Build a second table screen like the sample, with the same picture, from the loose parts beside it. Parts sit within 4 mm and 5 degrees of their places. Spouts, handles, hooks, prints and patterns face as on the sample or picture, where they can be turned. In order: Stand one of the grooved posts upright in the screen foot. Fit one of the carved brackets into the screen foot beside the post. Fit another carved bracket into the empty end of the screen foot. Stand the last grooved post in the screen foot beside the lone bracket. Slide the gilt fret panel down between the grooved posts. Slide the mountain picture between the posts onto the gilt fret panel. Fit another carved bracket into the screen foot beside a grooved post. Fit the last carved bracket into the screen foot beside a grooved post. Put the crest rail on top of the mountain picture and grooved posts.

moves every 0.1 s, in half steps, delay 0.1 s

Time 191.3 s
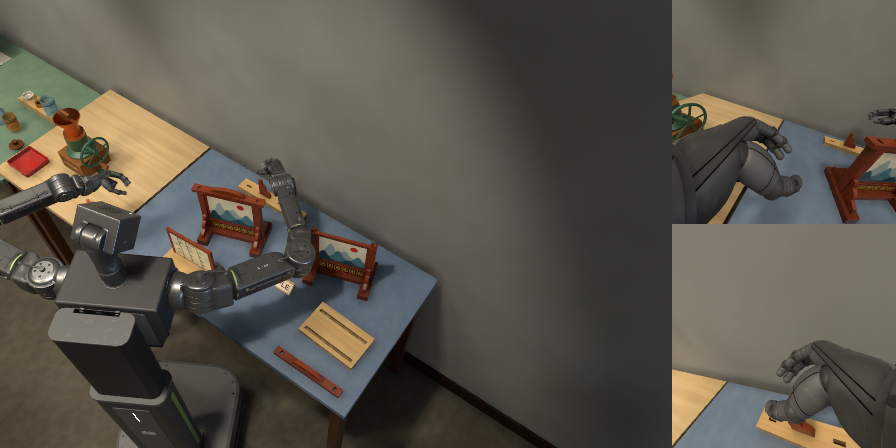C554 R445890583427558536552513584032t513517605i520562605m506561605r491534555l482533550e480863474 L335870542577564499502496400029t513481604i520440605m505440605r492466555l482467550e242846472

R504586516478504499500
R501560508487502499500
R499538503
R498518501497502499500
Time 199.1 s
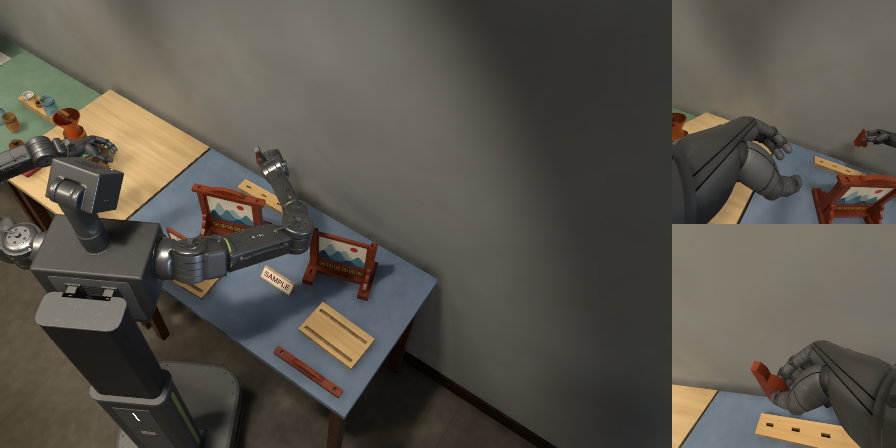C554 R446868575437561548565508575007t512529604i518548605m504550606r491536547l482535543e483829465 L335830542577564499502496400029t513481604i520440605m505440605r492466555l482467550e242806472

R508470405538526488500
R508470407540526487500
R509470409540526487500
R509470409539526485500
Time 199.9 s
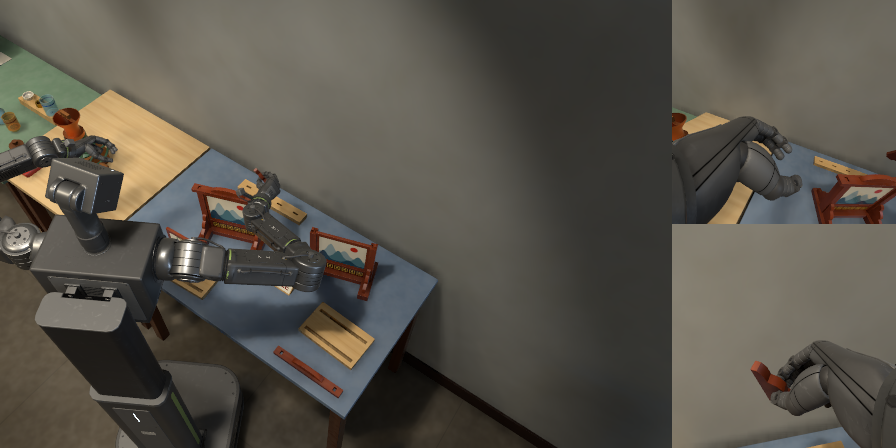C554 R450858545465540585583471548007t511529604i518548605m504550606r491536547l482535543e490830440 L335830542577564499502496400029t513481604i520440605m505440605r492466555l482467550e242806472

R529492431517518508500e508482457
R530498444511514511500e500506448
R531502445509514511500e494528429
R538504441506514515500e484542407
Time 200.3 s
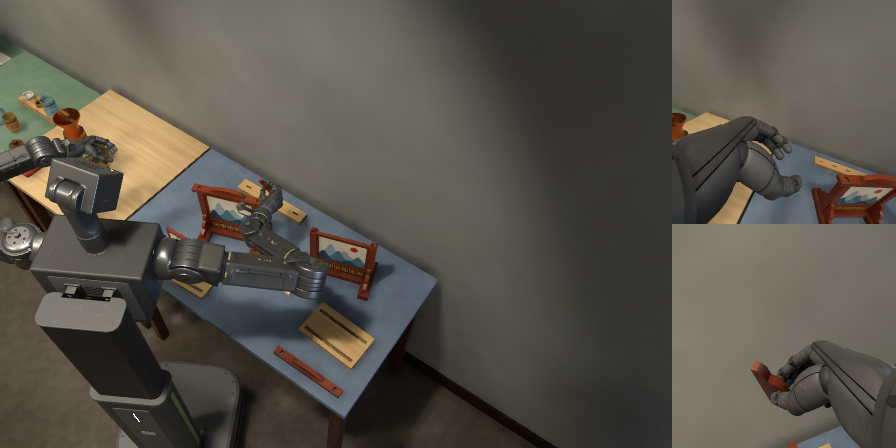C554 R455857535471531591588472538007t511529604i518548605m504550606r491536547l482535543e491828431 L335830542577564499502496400029t513481604i520440605m505440605r492466555l482467550e242806472

R549504431506514519500e473548385
R559504423505516522500e460550369
R571504411506520525500e438556348
R579504399506522530500e408562335
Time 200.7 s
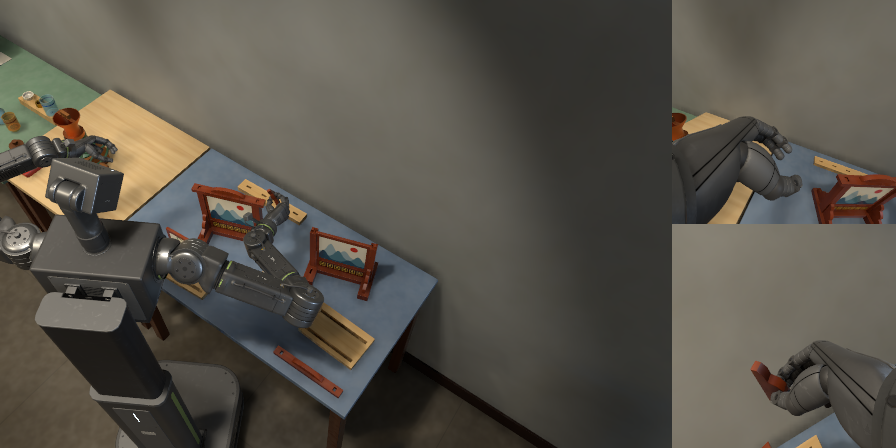C554 R463858523475524594594483530007t511529604i518548605m504550606r491536547l482535543e485836410 L335830542577564499502496400029t513481604i520440605m505440605r492466555l482467550e242806472

R586506390507524532500e384558334
R586506385508524534500e369550349
R586506385509524535500e365538372
R582508387509524535500e374524397
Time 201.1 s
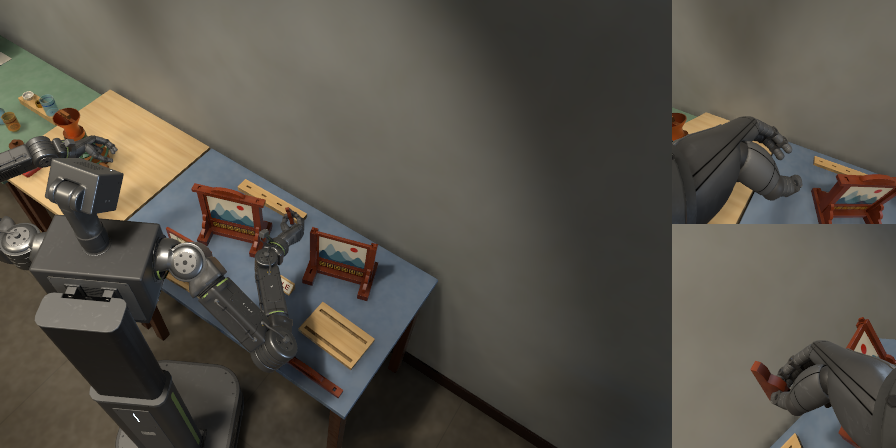C554 R478859504483517597599501517007t511529604i518548605m504550606r491536547l482535543e464845384 L335830542577564499502496400029t513481604i520440605m505440605r492466555l482467550e242806472

R577514395505524533500e393512422
R568524408502524530500e416506445
R552544434492522523500e443512472
R536564463483522516500e462528497
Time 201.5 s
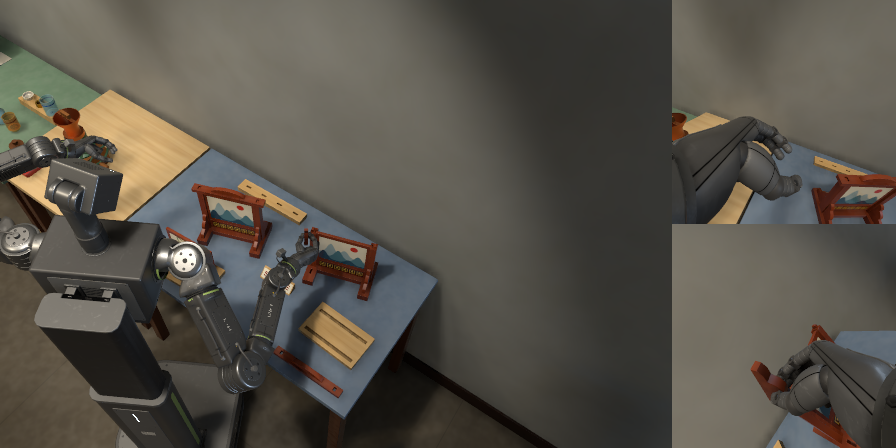C554 R490863488494514599598519503007t511529604i518548605m504550606r491536547l482535543e449846374 L334830542577564499502496400029t513481604i520440605m505440605r492466555l482467550e242806472

R519588494473520507500e472554525
R503608518464518502500e473578548
R493620534458518498500
R487624540455516497500
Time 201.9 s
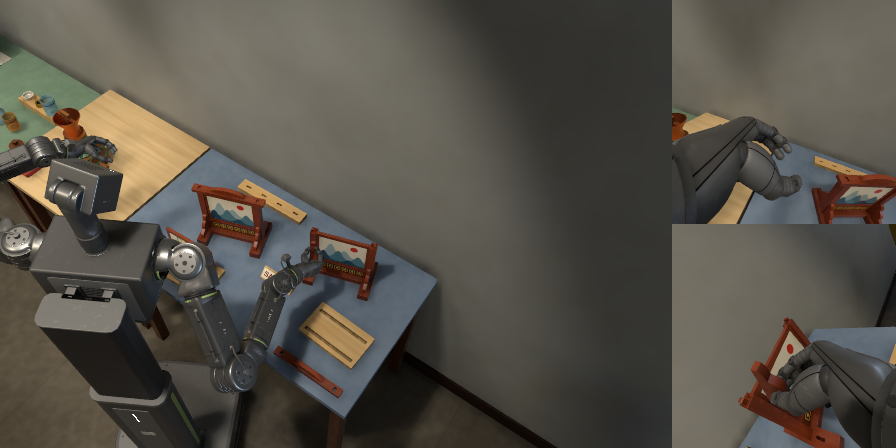C554 R492880489505531595597521488007t511529604i518548605m504550606r491536547l482535543e444857380 L335830542577564499502496400029t513481604i520440605m505440605r492466555l482467550e242806472

R487622540455516497500e495568576
R488618538457516496500e498560577
R491608534464514496500e496550573
R493594529471510497500
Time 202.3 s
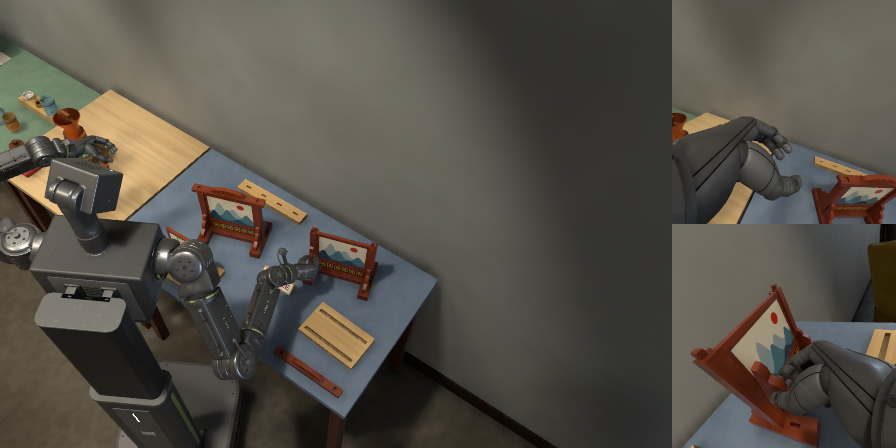C554 R491901496514553584596515475007t511529604i518548605m504550606r491536547l482535543e443869393 L335830542577564499502496400029t513481604i520440605m505440605r492466555l482467550e242806472

R498572520480506500500
R499552513489504500500
R501534506
R499520503
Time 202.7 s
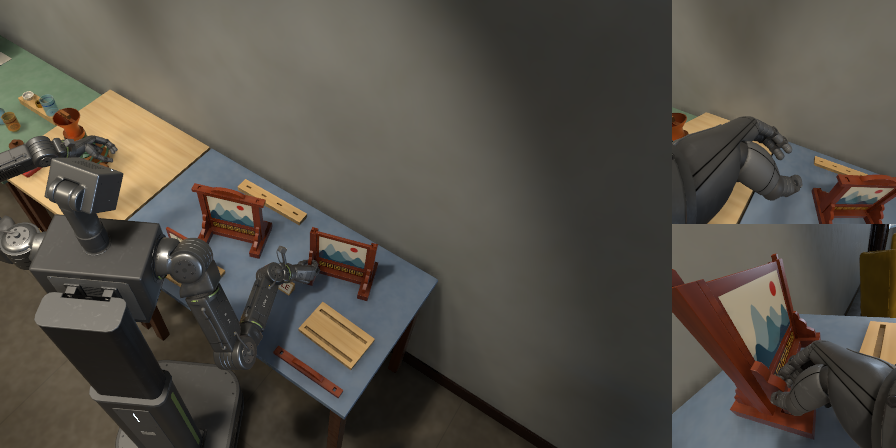C554 R491912499517560578595512471007t511529604i518548605m504550606r491536547l482535543e441873400 L335830542577564499502496400029t513481604i520440605m505440605r492466555l482467550e242806472

R500510500
hold
hold
Rt502519493m501489494
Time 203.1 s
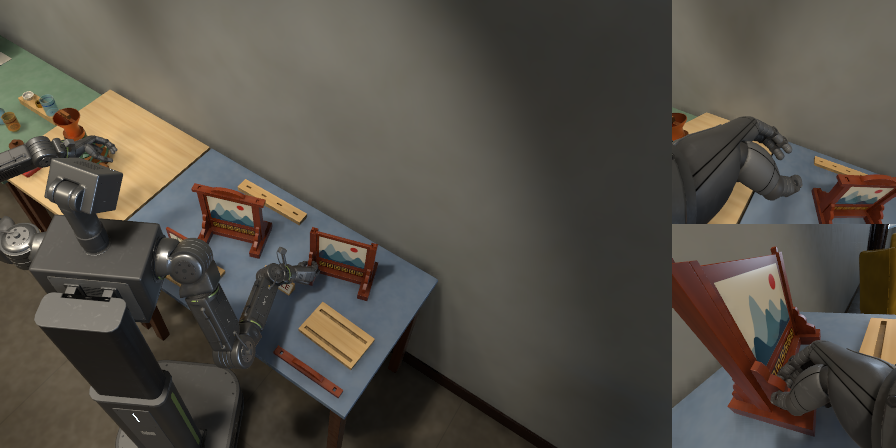C554 R490914499517560578595512471007t511529604i518548605m504550606r491536547l482535543e440874401 L334830542577564499502496400029t513481604i520440605m505440605r492466555l482467550e242806472

hold
hold
R503500501497500503500m499491496
R503502503494502507500
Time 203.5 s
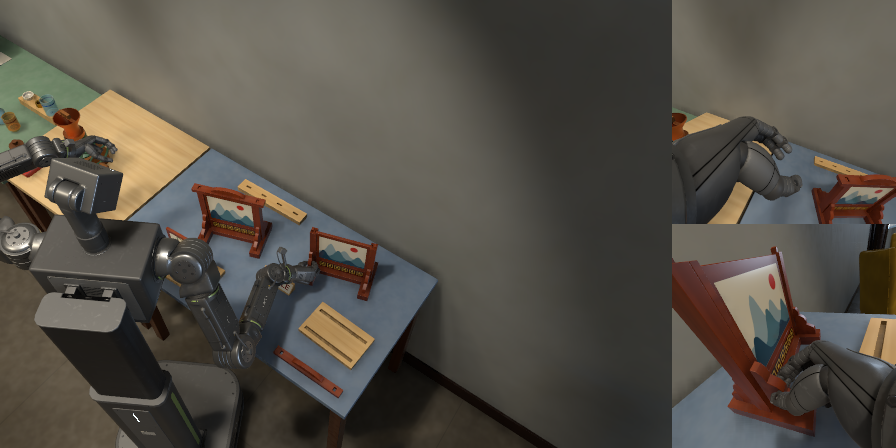C554 R491914499516560578595512471007t512529604i518547605m507549605r491536547l482535543e441873401 L334830542577564499502496400029t513481604i520440605m505440605r492466555l482467550e242806472

R503506503
R503510501498502505500
R502512499
R499514498
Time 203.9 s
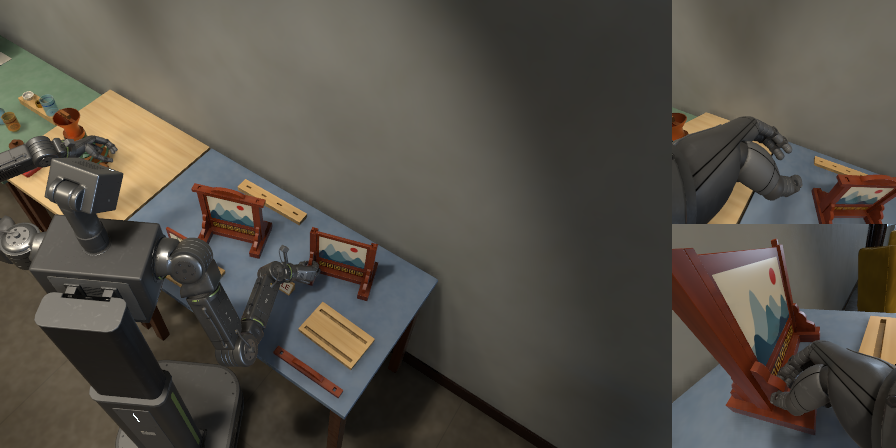C554 R491915500515562577594515469007t512529604i518547605m507549605r491536547l482535543e442874402 L335830542577564499502496400029t513481604i520440605m505440605r492466555l482467550e242806472

R499510498
R499508498
hold
R502508499
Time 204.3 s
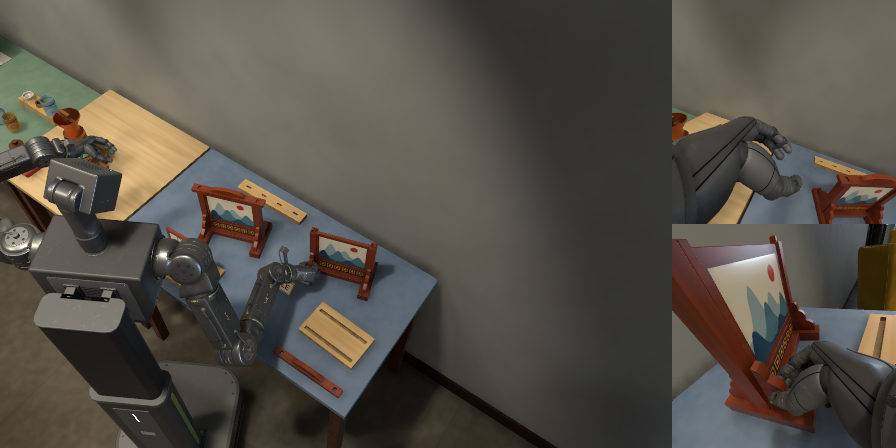C554 R491916500515562577594515469007t512529605i518547605m507549605r491536547l482535543e441874402 L334830542577564499502496400029t513481604i520440605m505440605r492466555l482467550e242806472

hold
hold
hold
R500510500498500501500t504530486i498485494m498486493l500500501
R500514500496500502500t506540475i497479489m497480488
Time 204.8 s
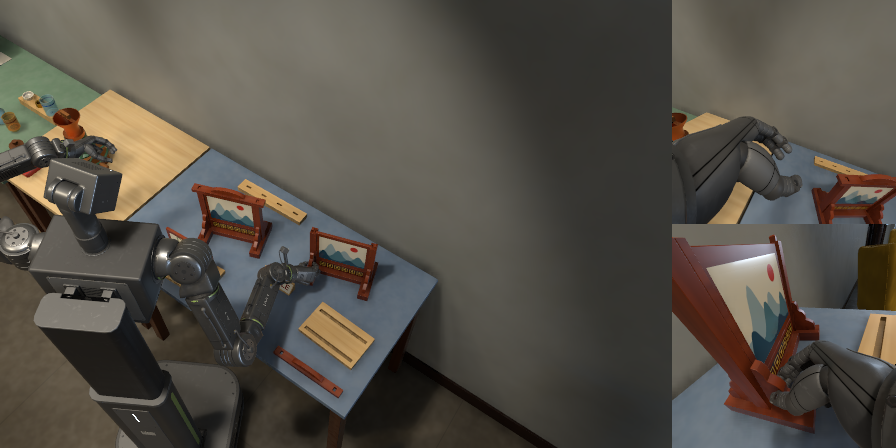C554 R491916500515562577594515469007t513529605i518547605m507549605r491536547l482535543e441874402 L334830542577564499502496400029t513481604i520440605m505440605r492466555l482467550e242806472

R500520500t506541474e508500503
R500524500495498504500i497478488e509500505
R500524500m497480488l501500500e506500504
R499526498495498504500e502502506
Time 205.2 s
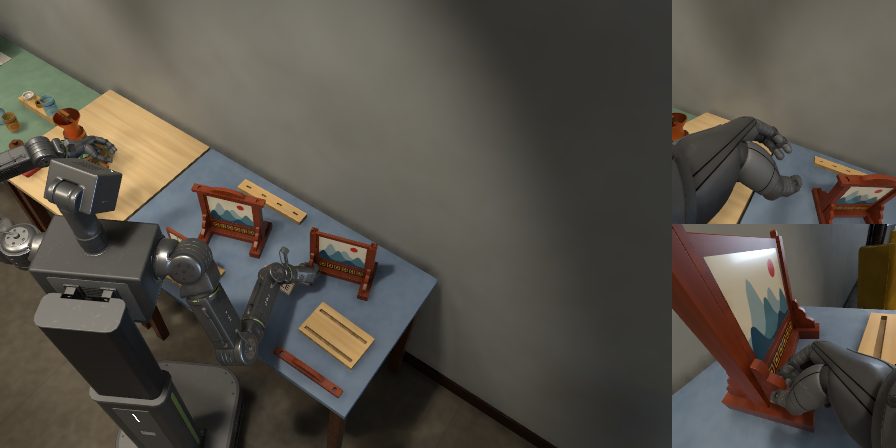C554 R491918500514564576594515470006t513530604i520547605m506549605r491536547l481535543e443874403 L334830542577564499502496400029t513481604i520440605m505440605r492466555l482467550e242806472

R497528499e501504506
R497528499494500502500
R499526498
R499526498t506540473i496479489
